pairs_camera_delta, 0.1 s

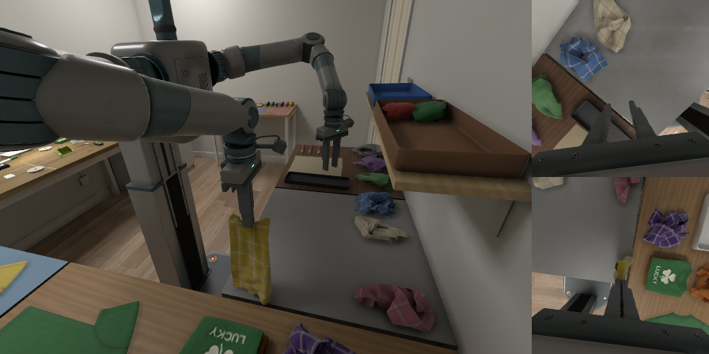R -43 108 621, 6 89 46, -28 45 -85, 2. L 260 -46 1025, 5 89 46, -83 30 -48, 41. Camera 1377, -5 -89 -46

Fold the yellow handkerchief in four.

R: position x=+9 y=+3 z=+26 rotation rx=-0.3 ry=+0.1 rz=+0.2 grip=-2 | L: position x=+1 y=+0 z=+0 rotation rx=-0.1 ry=+0.0 rz=+0.0
